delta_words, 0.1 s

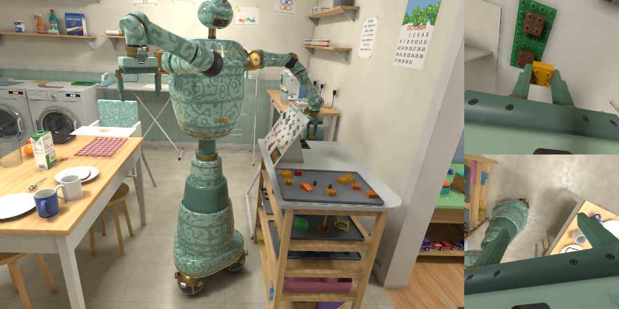R -292 187 948, 0 100 0, -79 0 -61, 110. L 511 529 1698, 0 100 2, 100 -1 9, 30. Base. Camera 610, 2 37 93, 100 -5 0

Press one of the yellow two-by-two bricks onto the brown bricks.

R right 0 L left 18 down 2 away 32 cw 2 close 29 B500500500
